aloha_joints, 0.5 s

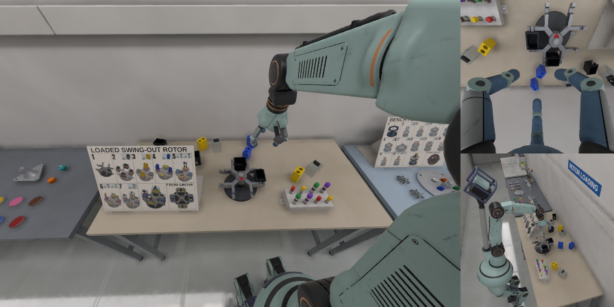R joints 7 -4 106 1 56 -52, 426 -49 312, 21 -3 -98, 69 71 13, 66, tips 0 -41 146, 36 20 147, -36 20 146. Torso joints 255. Base. Camera 50 188 683, 66 -18 -73, -27 -96 0
[0.115, -0.066, 1.855, 0.015, 0.984, -0.912, 0.46, 0.000, -0.041, 0.146, 0.036, 0.020, 0.147, -0.036, 0.020, 0.146, 0.255, 0.000, 0.000, 0.000]

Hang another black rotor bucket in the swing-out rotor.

[0.112, -0.067, 1.856, 0.013, 0.984, -0.909, 0.47, 0.000, -0.041, 0.146, 0.036, 0.020, 0.147, -0.036, 0.020, 0.146, 0.255, 0.017, 0.051, -0.034]
